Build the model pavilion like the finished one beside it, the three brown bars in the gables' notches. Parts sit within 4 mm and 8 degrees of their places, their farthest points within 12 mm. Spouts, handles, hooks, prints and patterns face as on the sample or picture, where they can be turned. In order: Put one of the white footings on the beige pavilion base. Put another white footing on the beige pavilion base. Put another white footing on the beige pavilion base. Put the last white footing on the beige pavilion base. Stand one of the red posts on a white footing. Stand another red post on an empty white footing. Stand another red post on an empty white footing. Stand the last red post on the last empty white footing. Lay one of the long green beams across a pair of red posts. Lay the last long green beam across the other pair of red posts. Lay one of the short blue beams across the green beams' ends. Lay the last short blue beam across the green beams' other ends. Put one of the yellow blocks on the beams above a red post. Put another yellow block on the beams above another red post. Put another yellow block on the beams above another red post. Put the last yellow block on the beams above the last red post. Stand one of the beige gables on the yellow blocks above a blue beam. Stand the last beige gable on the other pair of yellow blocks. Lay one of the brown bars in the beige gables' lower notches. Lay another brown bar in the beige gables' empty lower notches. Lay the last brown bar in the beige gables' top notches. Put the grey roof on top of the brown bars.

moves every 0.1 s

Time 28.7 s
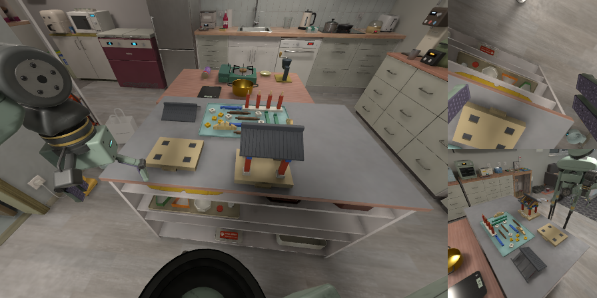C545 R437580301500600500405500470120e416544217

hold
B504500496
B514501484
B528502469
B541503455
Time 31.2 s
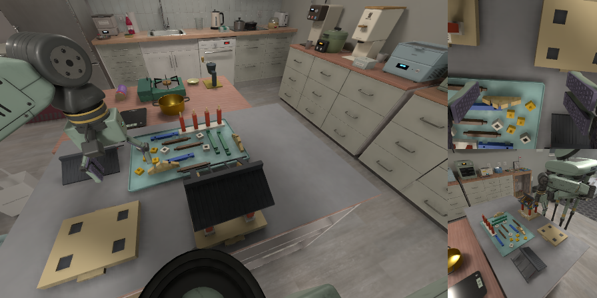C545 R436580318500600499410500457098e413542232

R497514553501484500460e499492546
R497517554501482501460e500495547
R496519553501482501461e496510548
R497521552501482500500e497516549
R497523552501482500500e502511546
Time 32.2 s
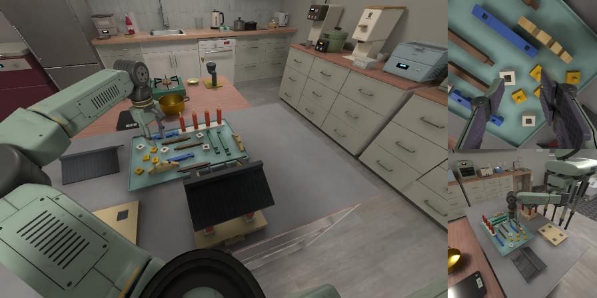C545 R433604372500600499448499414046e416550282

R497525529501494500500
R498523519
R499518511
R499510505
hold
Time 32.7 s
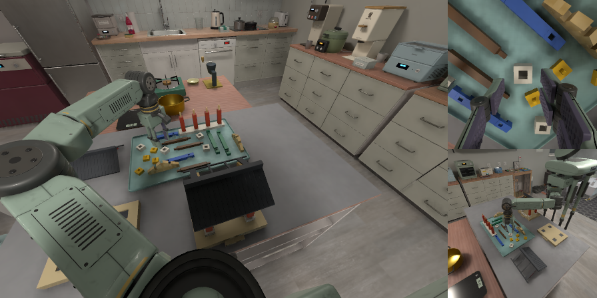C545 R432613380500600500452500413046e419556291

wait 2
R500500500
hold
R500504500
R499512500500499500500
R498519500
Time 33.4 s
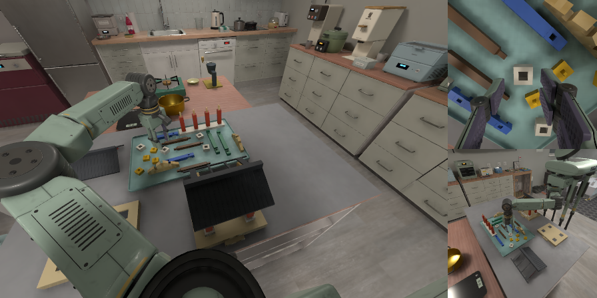C545 R432616380500600500452500412046e418557291

R499522500
R500520500
R500515500
R500510499500500500475
R500505500
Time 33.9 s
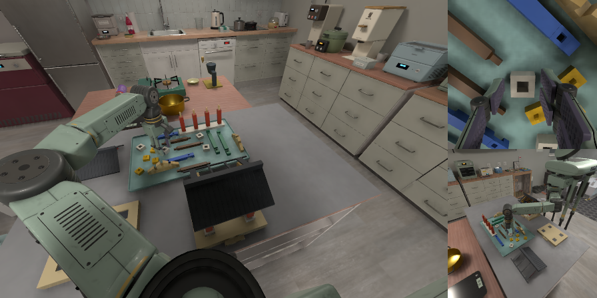C545 R432625380500600500452500412045e417561291

R500502500
hold
hold
hold
hold
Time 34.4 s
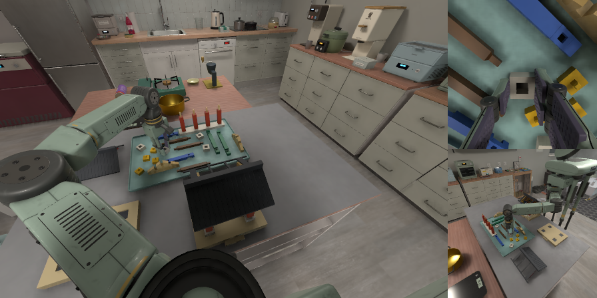C545 R432625380500600500452500412030e417561291

hold
R500489500
R499477498
R494469489500498500500
R489468479500496500500
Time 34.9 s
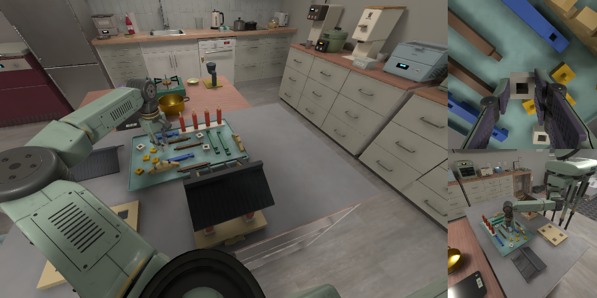C545 R431619379500600500453500412029e417557288

R483473467500493500500
R478480458499490500500
R475486453499488499500
R475490452500486499500
R475494451500485500500
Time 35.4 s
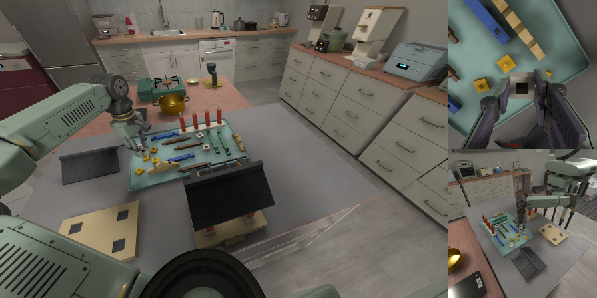C545 R419607356500600501471501404029e410550266

R474495450499484500500e496490451
R474497451499484499500e499491452
R475498452499484499500
R476499452499484500500e500505454
R475500452499484500500e499515455
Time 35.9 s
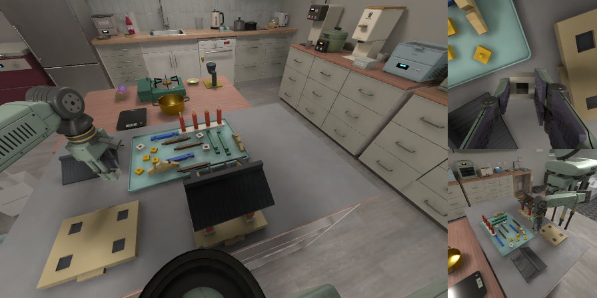C545 R405605329500600501501501400029e409548239

R475502452499484500500
R474503451499485500500
R476503454500487500500
R477505456500489500500
R481509462499492500500
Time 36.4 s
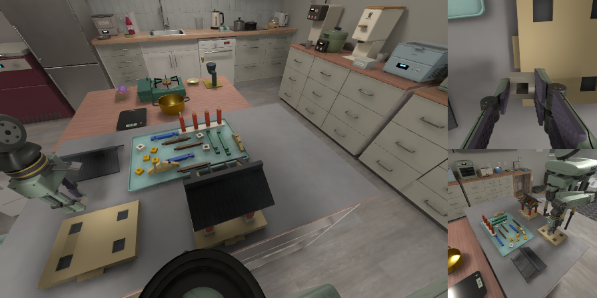C545 R392607303500600501527501404029e413552215

R485513471499496500500
R490516483500498500500
R495516491
R499511497
hold
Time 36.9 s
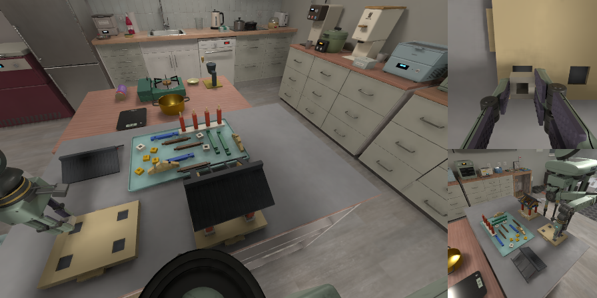C545 R388614294500600500531500405029e415556208

hold
hold
R500501500
R499503500
R499505500500501499500
R500506500
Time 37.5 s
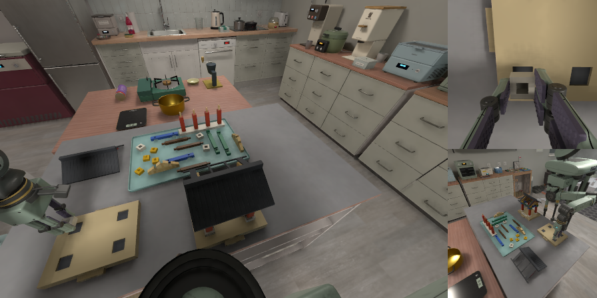C545 R387615295500600500530500405029e415557208

R500505500
R500505500
R500505500
R500505500
R500505500
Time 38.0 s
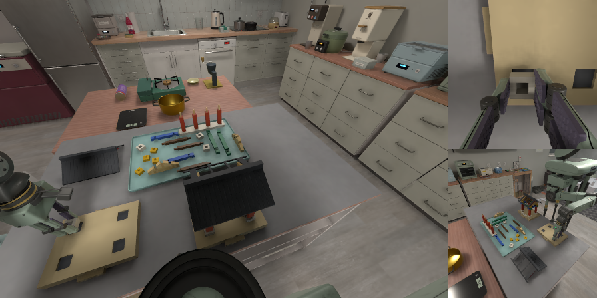C545 R387618295501600500530500405029e415558208

R500505500
R500505500
R500505500
R500505500
R500505500
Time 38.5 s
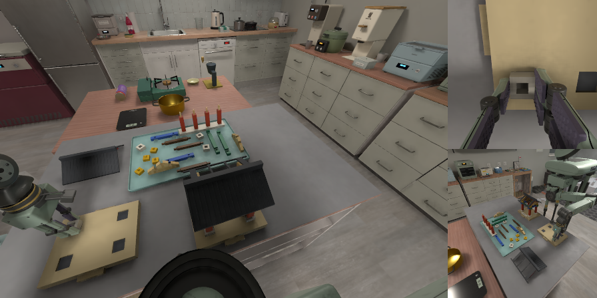C545 R387621295501600500530500405029e414560208

R500504500
hold
hold
R500501500500500500511
hold
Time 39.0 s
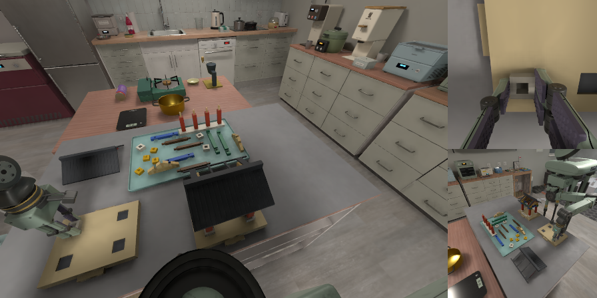C545 R387622295501600500530500405031e414560208

hold
hold
R500495500
R500484500
R500474504
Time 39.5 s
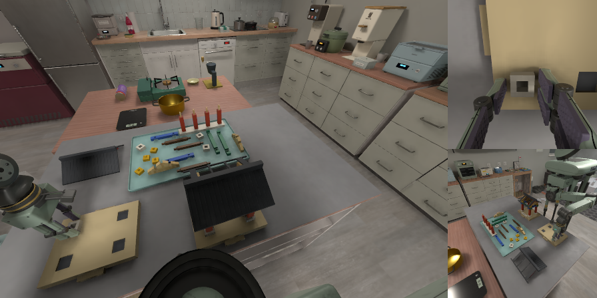C545 R388619295501600500530500405041e414559208

R502469513500499500500
R504470525500496500500
R507476539500493500500
R508484547499491500506
R508490551500488500500
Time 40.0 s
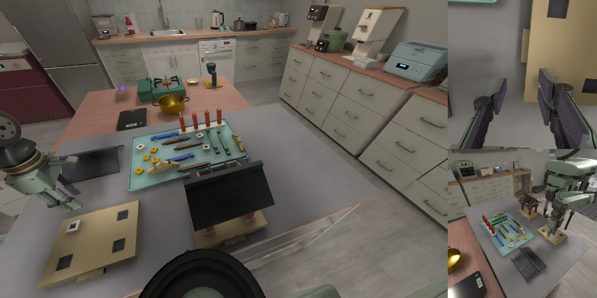C545 R390606308501600500537500407041e411551223

R509494551500487500500
R509496551500487501500
R509497552500486501500
R509499553501485501500
R508501553501485501500
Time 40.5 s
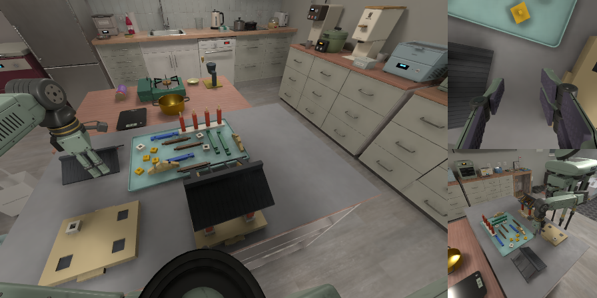C545 R395603339500600499562499421047e409548250

R508502552501485500500
R509503552500486500500
R508505551500487501500
R508506550501488501500
R508508549501489501500
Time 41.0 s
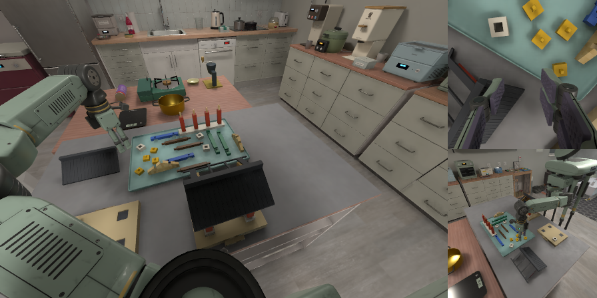C545 R400605367501600499580499440047e414551279

R507510544500491501500
R505513535500495501500
R503516525501497501500
R501518514
R500515506501500500500
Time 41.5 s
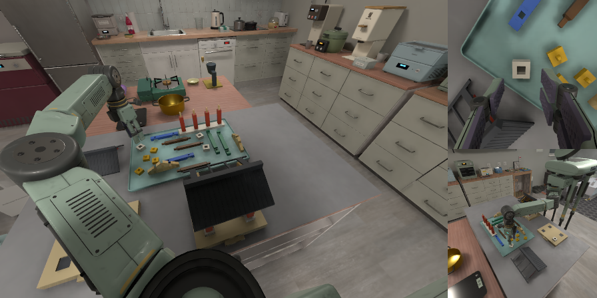C545 R402612384500600499585500448047e422557297

R500508501
hold
hold
hold
R499508500
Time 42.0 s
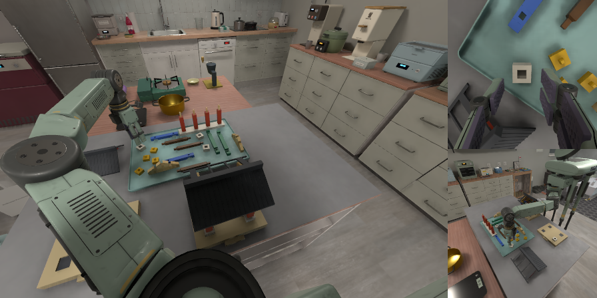C545 R402614384500600500585500448047e421558296

R499516500
R500521500
R500521501
R500517500
R501512500500501500475
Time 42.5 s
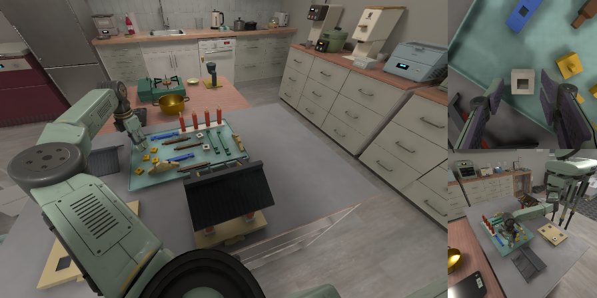C545 R402623384500600499585500448047e420562296

R500507500
R500504500
hold
hold
hold
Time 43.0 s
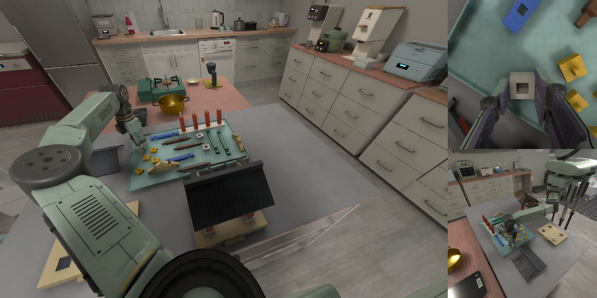C545 R402625384500600500585500447030e420563296

hold
R500489500500500500490
R500478498
R503471489500501500500
R505470478500502500500
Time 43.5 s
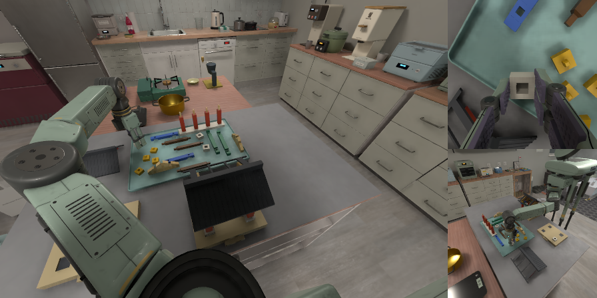C545 R403619384500600500585500447029e419559294

R507474465500505500500
R510481455499508499500
R512488450499509499500
R511492449499510499500e488486449
R511495449499511499500e492487449
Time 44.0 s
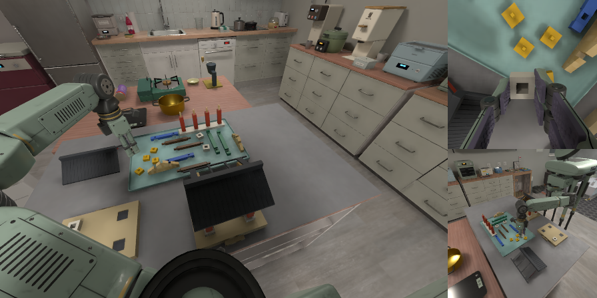C545 R408608359499600500576501435029e411549269

R512497448499512499500e491499450
R512498447499513499500e490510449
R511499448499513499500e494510451
R512500448499513499500
R512501448499513499500
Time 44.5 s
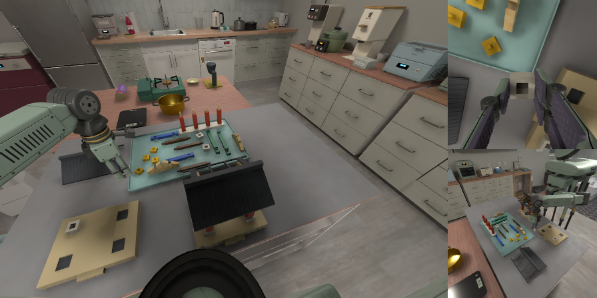C545 R414607331499600500559501419029e408550241

R512502448499513499500
R512503447499512499500
R512504448499511499500
R511505449499511499500
R511506451500510499500e520504451
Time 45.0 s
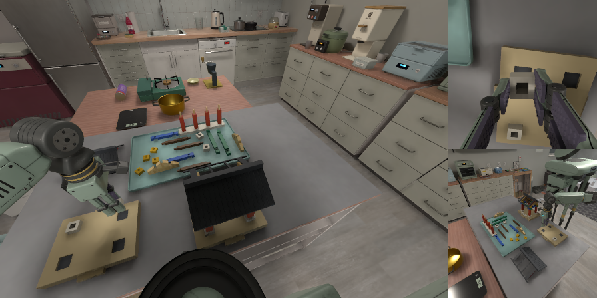C545 R421608302499600500540500408029e414554213

R510508454500508499500e523503453
R509510461499506500500e520507461
R507514470499503500500e516510471
R504516481e510510481
R502515491
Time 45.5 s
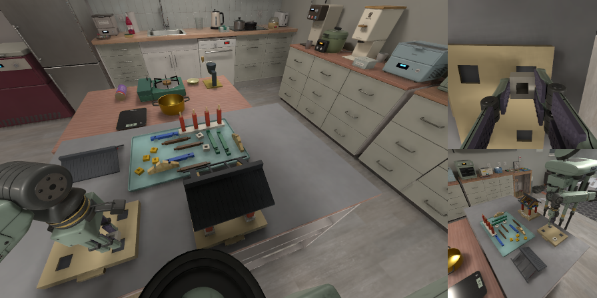C545 R425615284499600500531500405029e423558194

R501510497
hold
hold
hold
R500501500500501499500
R500504500
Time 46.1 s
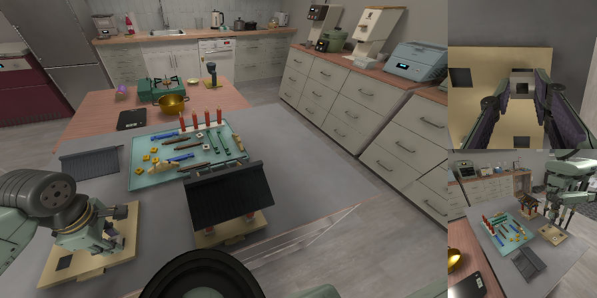C545 R425618283499600499531500405029e424560193

R500505500
R500505500
R500505500
R500505500
R500504500
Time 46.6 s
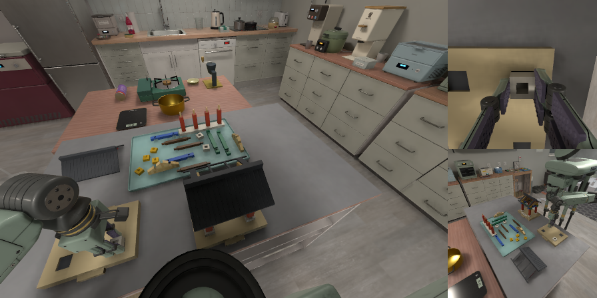C545 R425620283500600499530499405029e423561193

R500504500
R500504500
hold
hold
R500500500
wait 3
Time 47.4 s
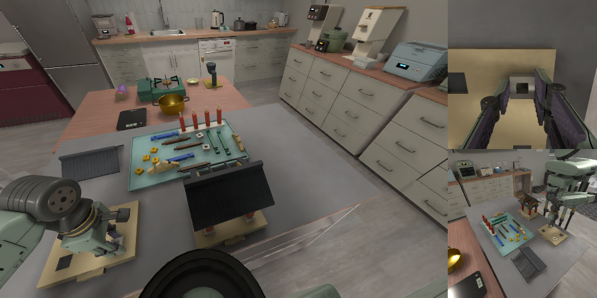C545 R425622283500600499530499405029e423562193

R500500500500500500512
hold
hold
hold
hold
hold
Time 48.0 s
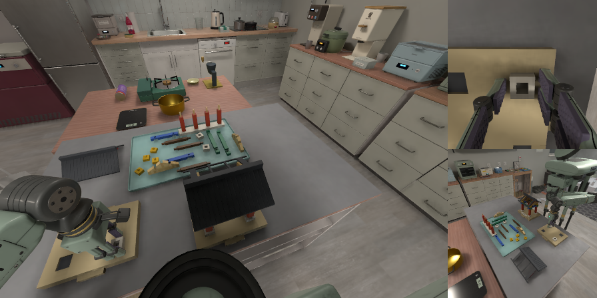C545 R425622283500600499530499405041e423562193

R500496500
R500487500
R502477503
R506470511
R511471522
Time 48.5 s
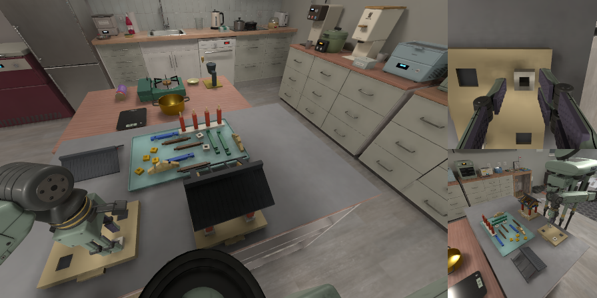C545 R426613285500600500531500405041e423557195

R518477534500501500500
R522484542500502500505
R524489546
R524493546500501499500
R524495546501502499500e483499556
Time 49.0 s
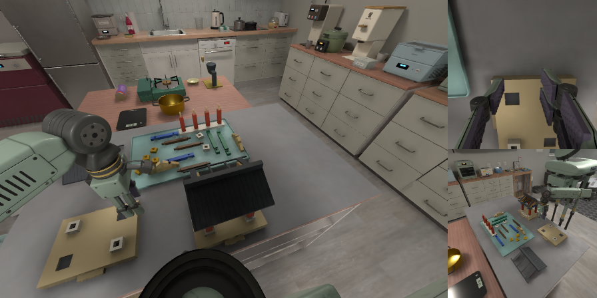C545 R438604307500600499529499404046e414546220

R525497547501502500500e485504559
R525499547501502500500
R525499547501502500500
R524499546501502500500e498507557
R524500547501502500500e500513559
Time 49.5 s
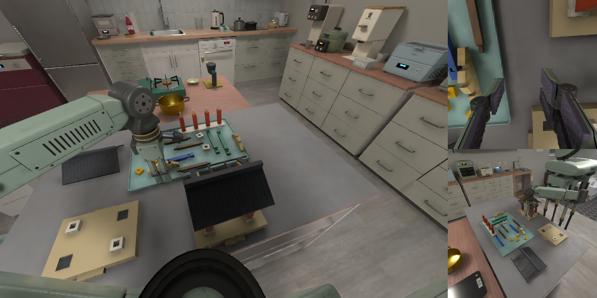C545 R451603333500600499525499403046e409547253

R524502546501502500500e506506554
R524502546501502500500
R525502547501502500500
R524503547501502500500
R524504546501502500500
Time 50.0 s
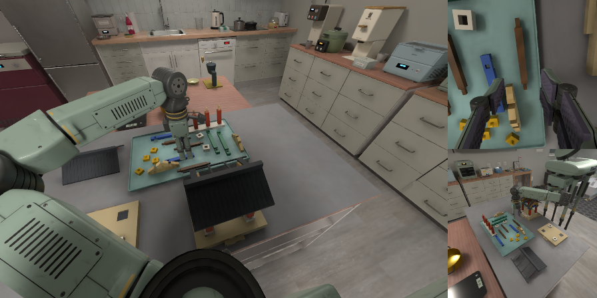C545 R465604358500600499521499402046e416549282

R523505545
R523507545501501500500
R520509541501502500500
R516512533
R511514523
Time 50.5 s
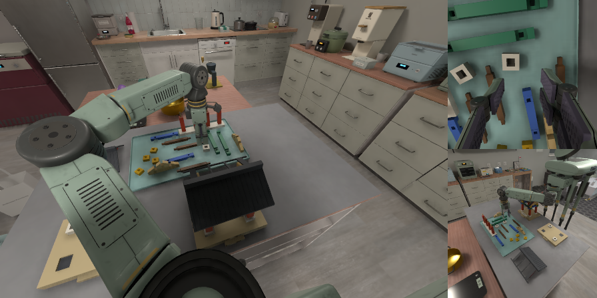C545 R477608380500600499519499402046e429552304

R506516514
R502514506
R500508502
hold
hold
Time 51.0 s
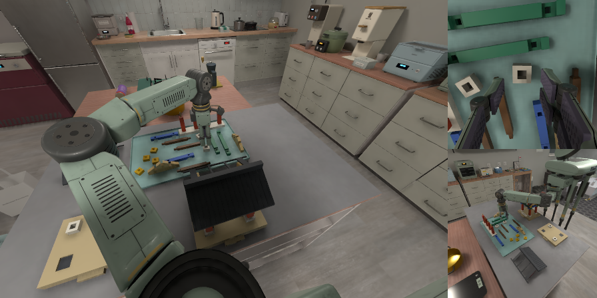C545 R478614384500600500519500402046e431555307

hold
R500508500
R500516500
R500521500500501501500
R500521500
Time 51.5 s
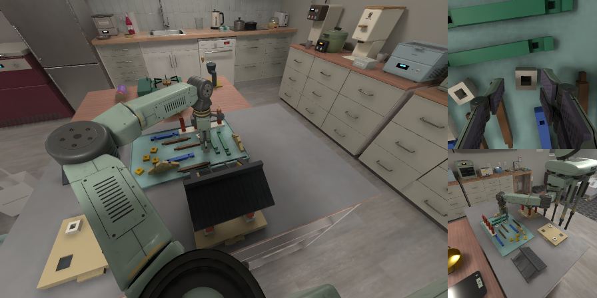C545 R478621384499600500518500402046e430558307

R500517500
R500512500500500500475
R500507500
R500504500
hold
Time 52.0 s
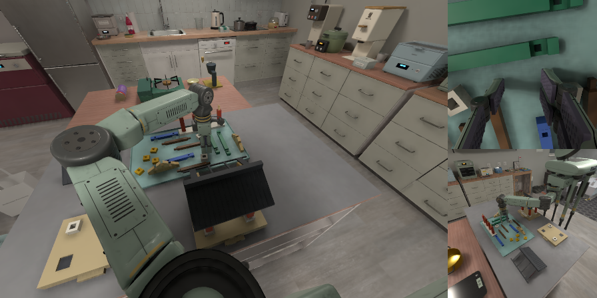C545 R478626384499600500518500402046e430561308

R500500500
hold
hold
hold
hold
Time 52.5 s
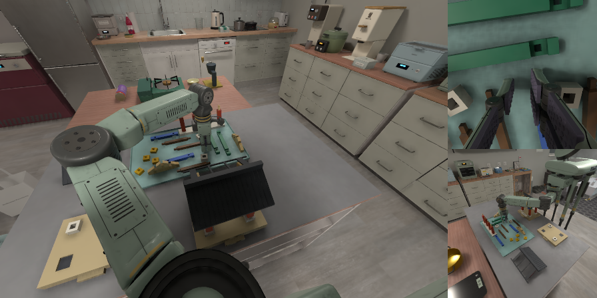C545 R478626384499600500518500402021e430561308

hold
R500489500500500500525
R500479499500499500500
R500475496500493500500
R499478494500487500500
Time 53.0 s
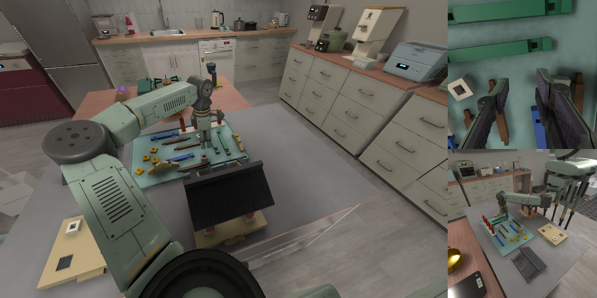C545 R478617383500600500524500403039e430557307

R500484494500484500500
R500489494500483500500
R499494494500482500500
R499495494500482500500
R500496494500482500500
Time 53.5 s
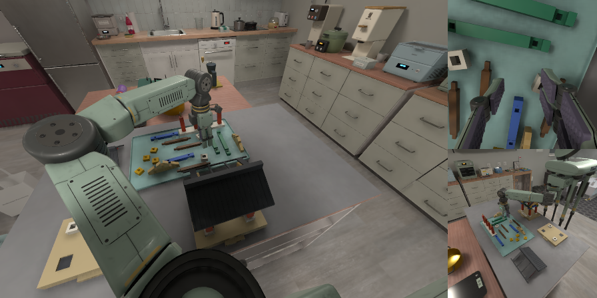C545 R478612379499600500555501416046e429552304

R500497495500482499500
R499497495500482499500
R499497495499482500500
R500498495499482500500
R500498495500482500500e497501497
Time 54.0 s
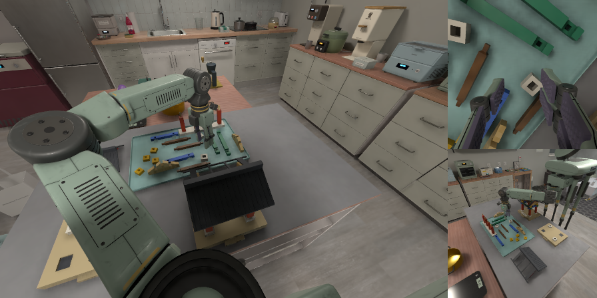C545 R478611377500600500578500437046e429549301

R499498495500482500500e495508498
R500498495500482500500e496506498
R500498495500482500500e498498496
R499499495500482500500
R499499495500482500500
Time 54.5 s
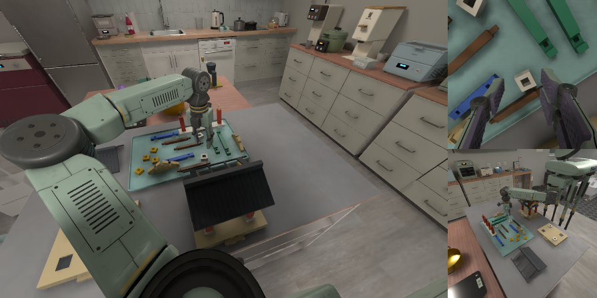C545 R478610374500600500596500471046e427549299

R500499495500483500500e497502498
R500499494500482500500e495509499
R500500494500482500500e496506498
R500501493500482500500
R499503493500483500500
